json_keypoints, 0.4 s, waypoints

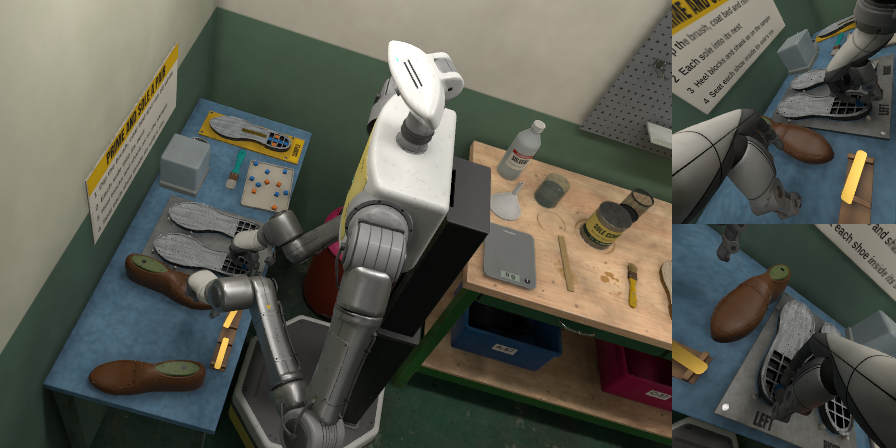R 334 -15 27, -15 0 -99, 98 -13 -15, 0, tips 18 40 123, 19 62 124, 7 47 72, -11 45 64. L 393 174 103, -1 0 -100, -77 64 1, 45, tips 12 -9 132, 16 -93 134, 7 -47 80, -11 -43 71. Base. Camera 231 931 1439, -6 -64 -76, -95 -18 24
{"right": {"points": [352.5, -15.0, 145.4, 324.4, -13.9, 28.4, 344.0, -16.4, 25.3], "thumb": [17.8, 39.6, 122.9], "index": [19.2, 62.4, 124.5], "middle": [7.1, 47.2, 72.1], "ring": [-10.8, 44.7, 63.9]}, "left": {"points": [394.1, 173.7, 222.8, 368.5, 194.7, 103.0, 418.3, 153.2, 102.6], "thumb": [11.9, -9.0, 132.3], "index": [15.8, -93.0, 134.5], "middle": [6.7, -47.1, 80.0], "ring": [-10.7, -43.3, 71.1]}, "base": [0.0, 0.0, 0.000]}

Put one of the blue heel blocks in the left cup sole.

{"right": {"points": [346.8, -15.9, 144.0, 322.4, -14.3, 26.1, 342.1, -16.8, 23.7], "thumb": [18.8, 45.4, 120.9], "index": [19.2, 57.7, 122.5], "middle": [7.1, 47.2, 72.0], "ring": [-10.7, 44.7, 63.8]}, "left": {"points": [393.8, 173.1, 222.9, 368.1, 194.2, 103.1, 417.9, 152.7, 102.7], "thumb": [11.9, -8.5, 132.7], "index": [15.8, -93.1, 134.4], "middle": [6.7, -47.3, 79.1], "ring": [-10.7, -43.3, 71.2]}, "base": [-0.1, 0.1, 0.000]}
